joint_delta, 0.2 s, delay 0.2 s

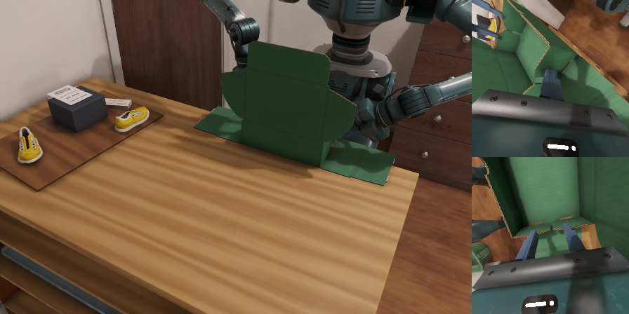R joints 97 37 -110 99 98 -65 146, 466 -123 85, 1 17 -99, 100 4 2, 51. L joints 60 57 -83 103 -66 41 -136, 438 120 48, 9 -76 -64, -32 59 -74, 0. Torso joints 394. Base. Camera 1384 318 653, -71 -38 -59, -48 88 1

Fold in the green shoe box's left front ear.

R487496491495486513502500 L521472437581381421647500 B500500500
